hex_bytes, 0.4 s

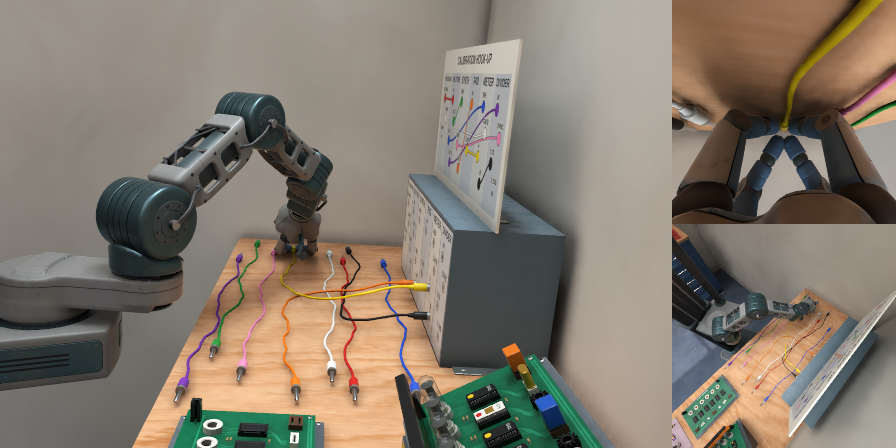R -80 421 1538, -13 66 74, -78 -53 34, 12, tips 0 -19 156, 19 0 156, 0 12 153, -11 0 153. Base. Camera 447, 1 23 97, 100 -6 0

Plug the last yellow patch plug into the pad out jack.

78A8936AE8107F0812FFF800800800800800800800800800800800800800800800
